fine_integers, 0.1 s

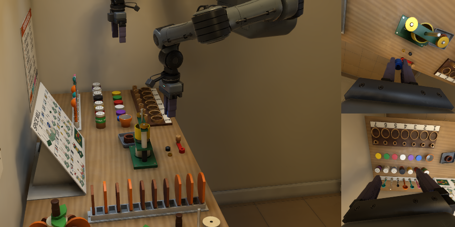R 361 -534 344, 0 0 -100, 0 100 0, 94. L 370 61 203, 0 0 -100, 2 -100 0, 20. Base. Camera 1014 1463 868, -38 -83 -40, -91 41 1
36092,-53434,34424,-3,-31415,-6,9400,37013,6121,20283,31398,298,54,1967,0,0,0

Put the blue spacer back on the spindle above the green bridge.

36094,-53435,34424,-3,-31415,-4,9400,37653,5646,21921,31292,2834,-55,0,0,5,-1
